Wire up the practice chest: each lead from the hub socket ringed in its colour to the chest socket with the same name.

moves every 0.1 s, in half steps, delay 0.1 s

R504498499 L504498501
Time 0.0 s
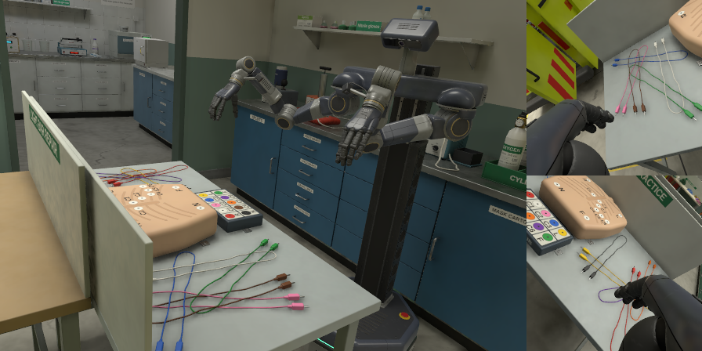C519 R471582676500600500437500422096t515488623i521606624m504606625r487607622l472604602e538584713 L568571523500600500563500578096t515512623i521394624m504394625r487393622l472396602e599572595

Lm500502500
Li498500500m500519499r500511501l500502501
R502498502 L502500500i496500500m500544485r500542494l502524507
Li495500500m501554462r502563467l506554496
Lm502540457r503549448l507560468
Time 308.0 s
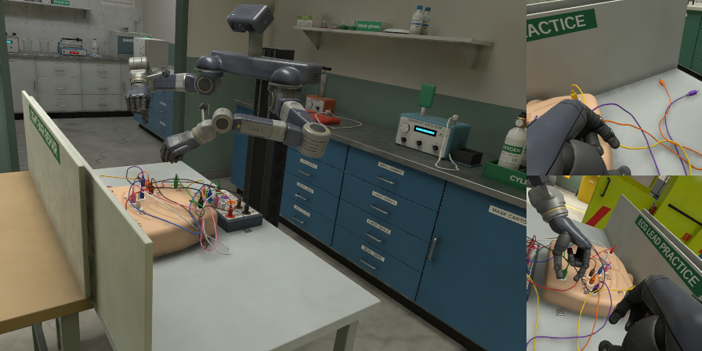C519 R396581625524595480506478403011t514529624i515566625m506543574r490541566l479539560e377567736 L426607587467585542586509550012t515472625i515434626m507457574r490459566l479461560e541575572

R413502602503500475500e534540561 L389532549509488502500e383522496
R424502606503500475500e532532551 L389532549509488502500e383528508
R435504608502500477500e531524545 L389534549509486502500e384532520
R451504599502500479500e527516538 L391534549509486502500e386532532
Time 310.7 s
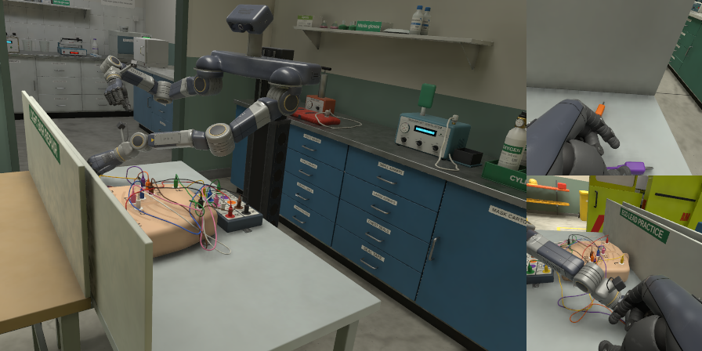C519 R371582667550585481499479402011t514529624i515566625m506543574r490541566l479539560e390576755 L351637625449571549569500573012t515472625i515434626m507457574r490459566l479461560e472589604

L495520517498504498500
L493520516500504498500
L494516513
L498510511
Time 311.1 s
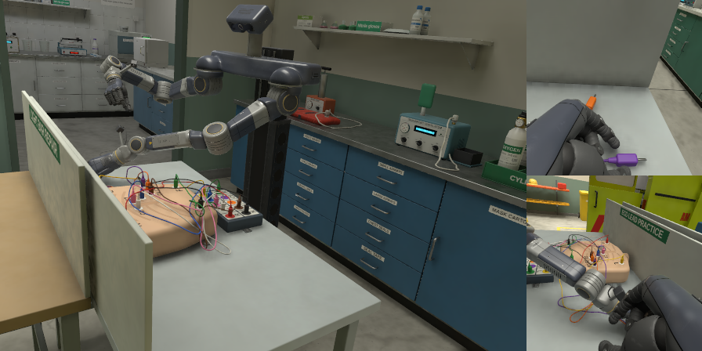C519 R371582667550585481499479402011t514529624i515566625m506543574r490541566l479539560e390576755 L349642628451572550571500571012t515472625i515434626m507457574r490459566l479461560e469589609

L501506506
hold
hold
Lt499495500i500505500
hold
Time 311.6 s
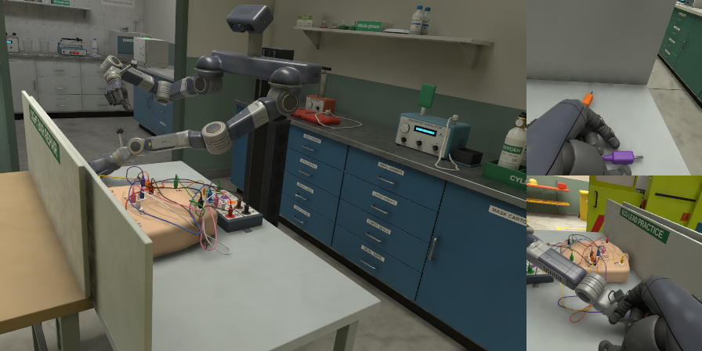C519 R371582667550585481499479402011t514529624i515566625m506543574r490541566l479539560e390576755 L349642629451571550571500571012t515472625i515434626m507457574r490459566l479461560e469589610

Lt499494500i500506500
Lt500494500i501506500
Lt499494500i501506500
Lt499498499i500503499
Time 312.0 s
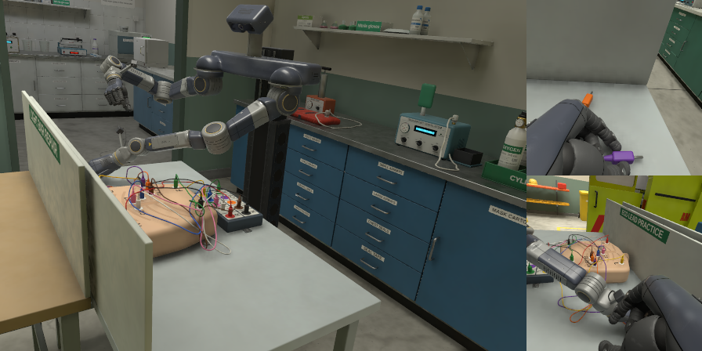C519 R371582667550585481499479402011t514529624i515566625m506543574r490541566l479539560e390576755 L349642629451571550571500571003t516467625i516440626m507457574r490459566l479461560e469589610

Lt500489496i502511496m500500499r500500499l500500499
Lt501480492i504520492m500500497r500500497l500500497
Lt501477491i504521491
Lt500485495i501515494m500500497r500500497l501500497
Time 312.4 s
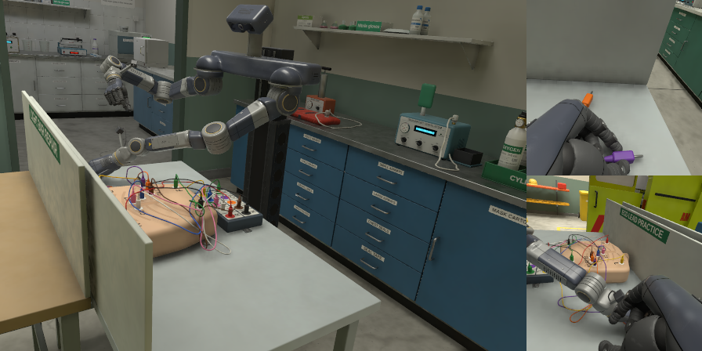C519 R371582667550585481499479402011t514529624i515566625m506543574r490541566l479539560e390576755 L349642629451572550571500571001t516465624i517442626m507457573r490459565l479461558e469589610

Lt500488496i498512495m500500497r500500497
Lm500500497r500500497l501499498
Lm500500497r500500497l500500498
L502494502i502512496m500500497r500500497l500500498
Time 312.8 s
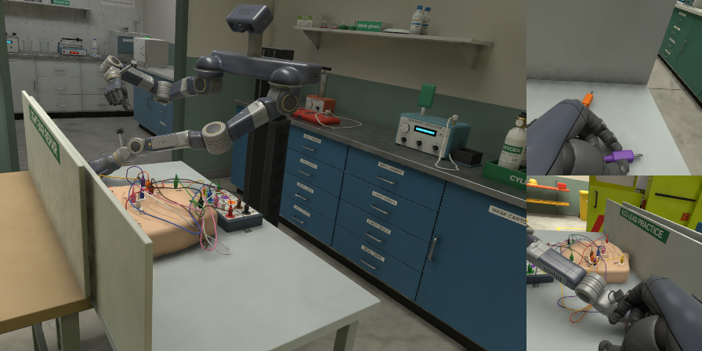C519 R371582667550585481499479402011t514529624i515566625m506543574r490541566l479539560e390576755 L349642629451572550571500571001t516465624i516442625m507456568r490459561l479460555e469589610

L496476501
L490452500m500500497r500499497l500499498
L481426497
L475406495e477450498
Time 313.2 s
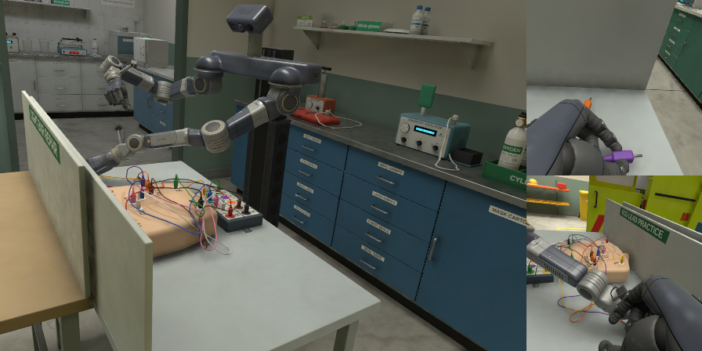C519 R371582667550585481499479402011t514529624i515566625m506543574r490541566l479539560e390576755 L346636628451572549571500571001t516465624i516442626m507456565r490459557l479460552e467585609

L478384492m500499498r499499499l500499499e480440490
L493376487e494444477
L535392479e526464442
L574414474t501485495i503516494r500499499e554484419
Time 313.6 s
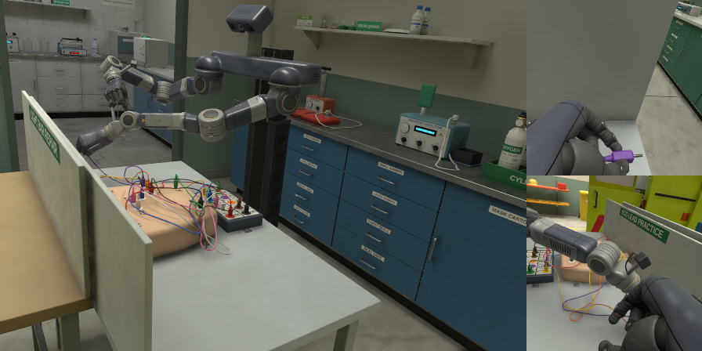C519 R371582667550585481499479402011t514529624i515566625m506543574r490541566l479539560e390576755 L343611626451572549571500571002t516465624i516442626m507455563r490458556l478459551e467574602

R506498499 L600436469498504498500t501482494i503518493e571494413
L614450466495510497500t501480493i503520492e584498417
L620464465490520492500t502477491i504523490e586490425
L618472468485530486500t502475490i505525489e582482438
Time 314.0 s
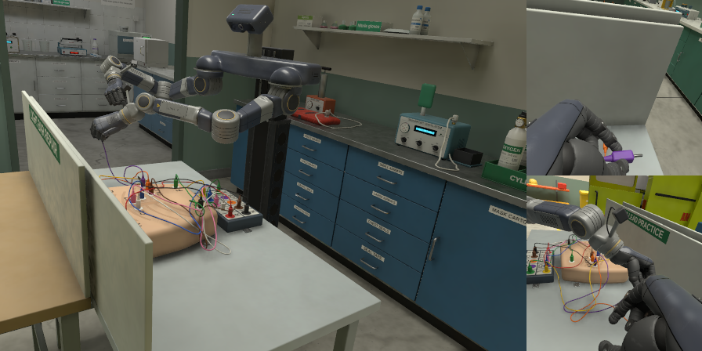C519 R372582667550585481499479402011t514529624i515566625m506543574r490541566l479539560e390576755 L362599620453573549572501569001t516464624i516442625m507455563r490457556l478459551e480573587

L616480468481536483500e578478449
L614484468479540484500e577480457
L614488468477540486500t503475489e577486465
L616490468475540488500e578486471
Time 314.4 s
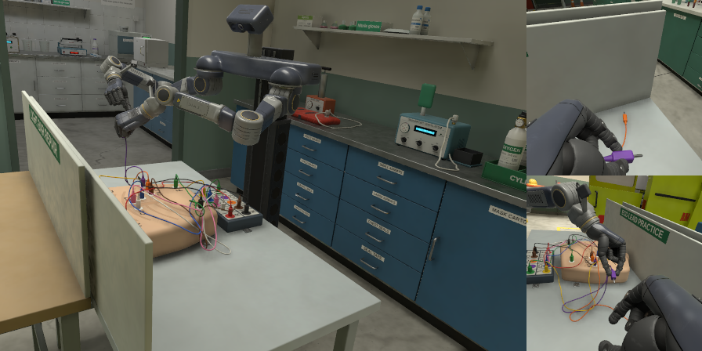C519 R372582667550585481499479402011t514529624i515566625m506543574r490541566l479539560e390576755 L387595612473584547587501549000t516464624i516442625m507455563r490457556l478459551e498569575

L616494468476540490500e581488477
L616496468474538491500
L614498470472540493500
L613498473471542495500
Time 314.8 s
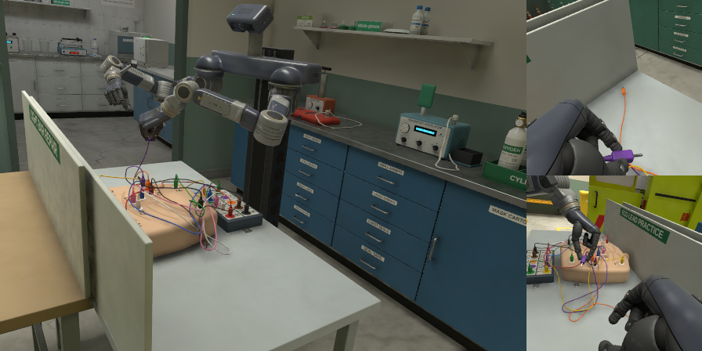C519 R372582667550585481499479402011t514529624i515566625m506543574r490541566l479539560e390576755 L413594604491593534597501523000t516464624i516442626m507455563r490457556l478459551e516567570

L611500473469544498500e585496498
L609502473467548500500
L605502476466550502500
L601504477465552507500
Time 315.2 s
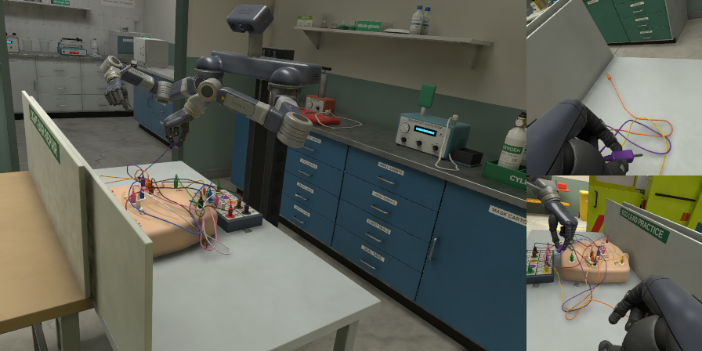C519 R372582667550585481499479402011t514529624i515566625m506543574r490541566l479539560e390576755 L440594596501600509599501486000t516464624i516442626m507455563r490457556l478459551e540568570

L600506479463556511500e591526530
L596508480462558515500e591534540
L588512481461560522500e592550554
L582516482464562527500e586566569
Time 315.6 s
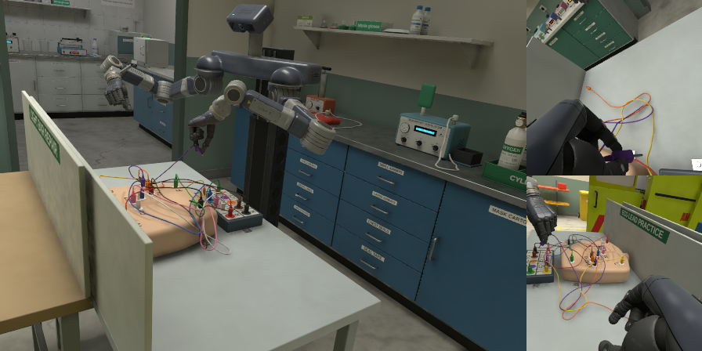C519 R372582667550585481499479402011t514529624i515566625m506543574r490541566l479539560e390576755 L458595591492599485587500451000t516464624i516442626m507455563r490457556l478459551e555573576

L574522484467564531500
L566530483470564534500
L558546485476562537500
L554564484481560538500
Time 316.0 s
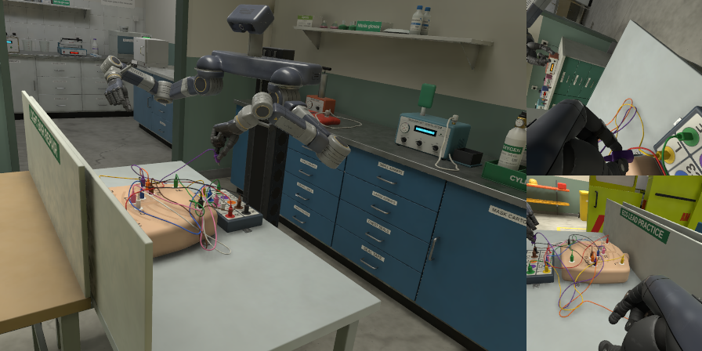C519 R372582667550585481499479402011t514529624i515566625m506543574r490541566l479539560e390576755 L475601587454585473550500413000t516464624i516442626m507455563r490457556l478459551e573594599

L542578486487548531500e503564573
L527584491494530520500e496544554
L515576495498516509500e493530538
L508560499498506502500e495520525
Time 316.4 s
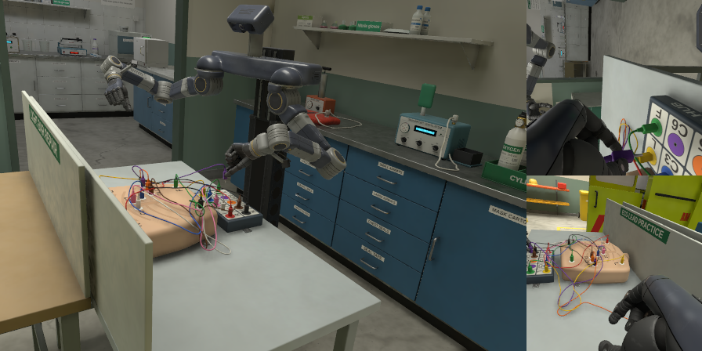C519 R372582667550585481499479402011t514529624i515566625m506543574r490541566l479539560e390576755 L481617584431571485522500402000t516464624i516442626m507455563r490457556l478459551e572606612

L504536501t502477490
L502514502t502479492i504523490
Lt501487495i503515494l500499500
Lt501489497i502513496
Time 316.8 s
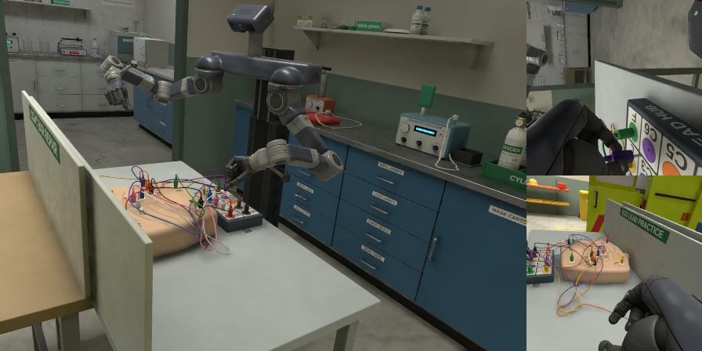C519 R372582667550585481499479402011t514529624i515566625m506543574r490541566l479539560e390576755 L482624584431571485520500402000t516464624i517442626m507455563r490457556l478459551e572608614

hold
Li501512496
hold
L502500500511500506500
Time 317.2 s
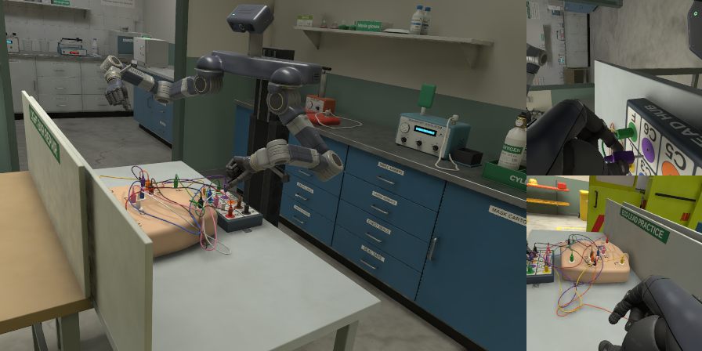C519 R372582667550585481499479402011t514529624i515566625m506543574r490541566l479539560e390576755 L482624584431571485521500402002t516465625i517442626m507455563r490457556l478458551e572607614

L504504499531500513500
L504510499531500513500
L502512500
L502510502502500502500
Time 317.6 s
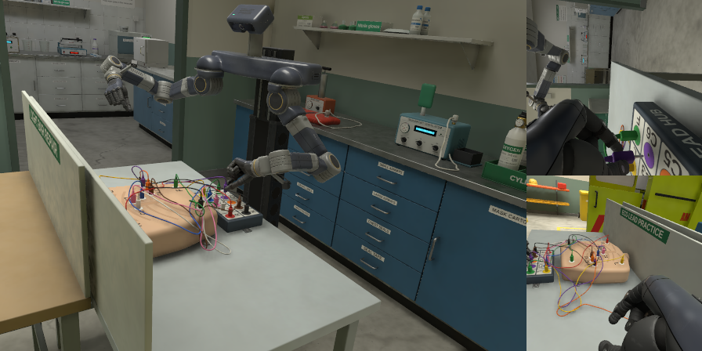C519 R372582667550585481499479402011t514529624i515566625m506543574r490541566l479539560e390576755 L482625584426568496520517403002t516465625i517442626m507455563r490457556l478458551e570609615

L502510502
L500508502
hold
L502502500
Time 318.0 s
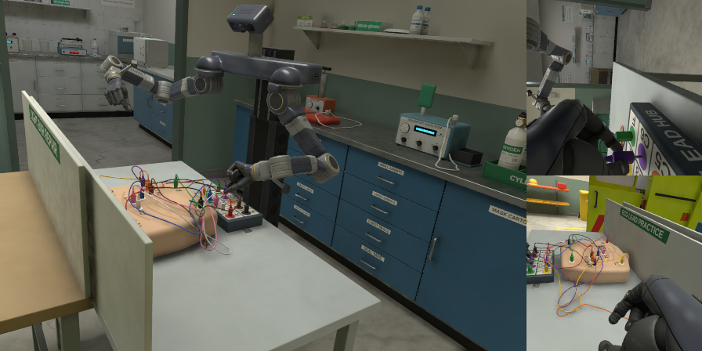C519 R372582667550585481499479402011t514529624i515566625m506543574r490541566l479539560e390576755 L482627585426567497520518404002t515465625i517442626m507455563r490457556l478458551e569610616

Lt503487496
hold
Lt503485495i502513495
L502504502t503481493i503518493
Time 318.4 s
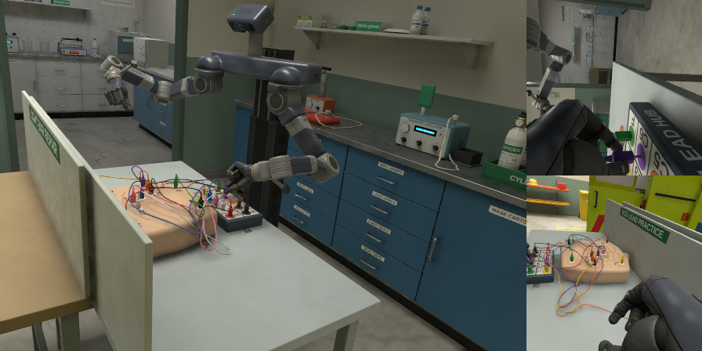C519 R372582667550585481499479402011t514529624i515566625m506543574r490541566l479539560e390576755 L482627584426567497520518404002t516465625i516442626m507455563r490457556l478458551e569610616

L502508500502500502500t503478491i503521491
L502512498t504476490i503524489
L502516498502500500500t504474489i502527487
L502516498502500500500t505473488i503528485
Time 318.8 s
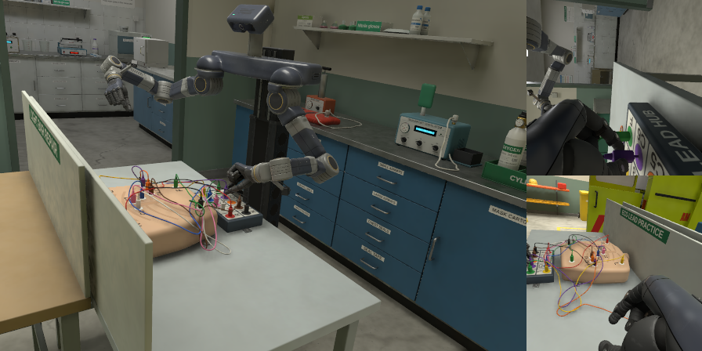C519 R372582667550585481499479402011t514529624i515566625m506543574r490541566l479539560e390576755 L482628584425567498520519404000t516464624i519442626m507455563r490457556l478458551e569611616

L502516498504500499500i504528486
L502518498
L499520496502500500500e500500500
L499522496
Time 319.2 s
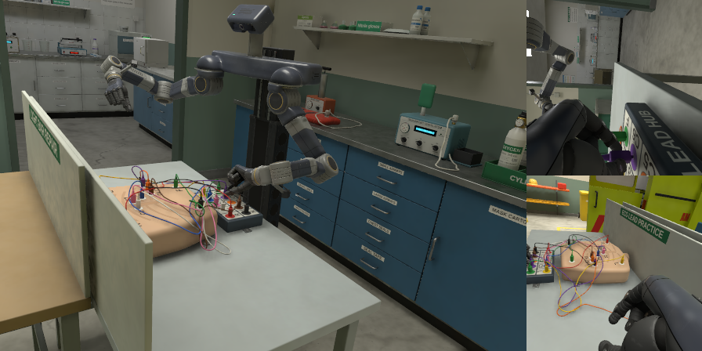C519 R372582667550585481499479402011t514529624i515566625m506543574r490541566l479539560e390576755 L483630584425566499520521404000t513463624i516442626m507455563r490457556l478458551e568611616

L501520496502500500500t509475489
L502518498
Lt506476489
L500516498
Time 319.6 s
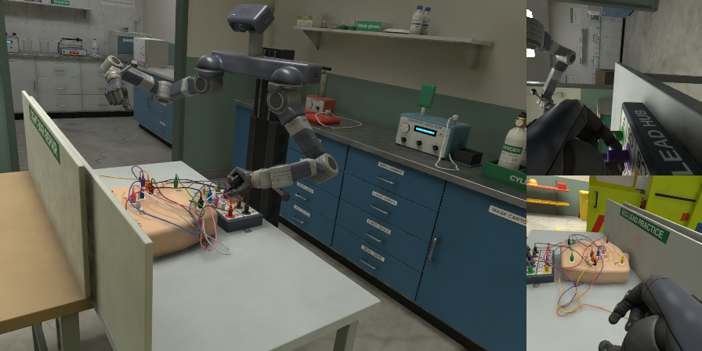C519 R372582667550585481499479402011t514529624i515566625m506543574r490541566l479539560e390576755 L482632584424565500519523405000t511461623i516441626m507455563r490457556l478458551e568611616

hold
Lt508478491i505528487
L500508498t504489497i502514495
L500502500t501500500i501500500
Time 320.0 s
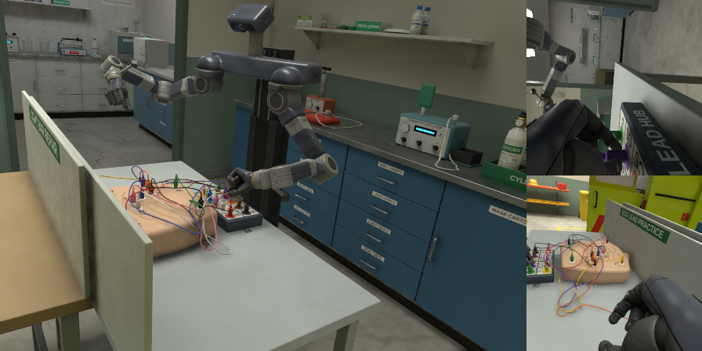C519 R372582667550585481499479402011t514529624i515566625m506543574r490541566l479539560e390576755 L483632584425566500519523405000t509460622i515440626m507455563r490457556l478458551e568611616

L500498500t501502500i501499500
L500496500t501503500i500498500
Lt500504500i499498499
L502496502t501507501i499496499m500501503r500501502l500501502
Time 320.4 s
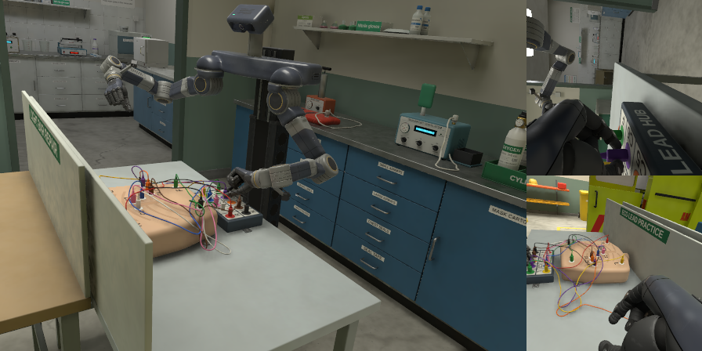C519 R372582667550585481499479402011t514529624i515566625m506543574r490541566l479539560e390576755 L482632584425566500520523405003t510464623i516436626m507455563r490457556l478458551e568611616

Lt503506501m500500504r500501504
Lt504505501i499499500m500503506r500503505l501502505
Li500501500m499501507r500501506l501503504
Lt502502501m499499504l501502505
